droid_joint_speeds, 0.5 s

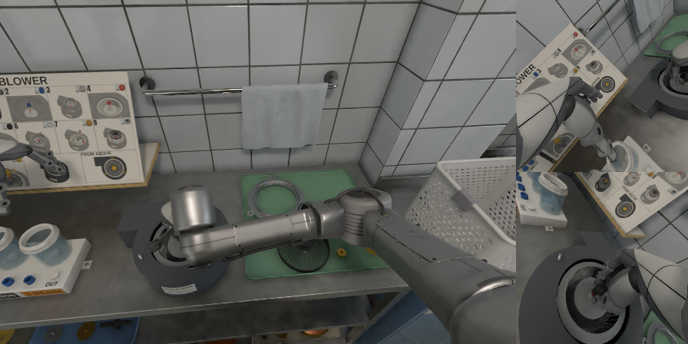R joints 58 15 -77 110 24 -80 68, 505 167 100, 0 0 -100, 81 58 0, 20, tips 15 31 134, 28 65 135, 7 71 136, -11 47 60. L joints 33 106 -40 129 82 -39 26, 532 440 278, 1 0 -100, -94 34 -1, 104, tips 9 10 133, 25 -112 135, 6 -113 135, -11 -113 131. Torso joints 749. Base. Camera 136 -2 662, 72 -7 -69, -9 -100 0

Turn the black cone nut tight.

[0.00, -0.01, 0.00, 0.00, 0.00, 0.00, 0.00, 0.75, -0.003, -0.021, 0.004, 0.003, 0.016, 0.002, 0.000, 0.018, 0.004, 0.000, 0.000, 0.000, 0.00, 0.01, 0.00, 0.00, 0.01, 0.01, -0.01, 0.00, 0.000, 0.000, 0.000, 0.000, 0.000, 0.000, 0.000, 0.000, 0.000, 0.000, 0.000, 0.000, 0.000, 0.000, 0.000, -0.002]
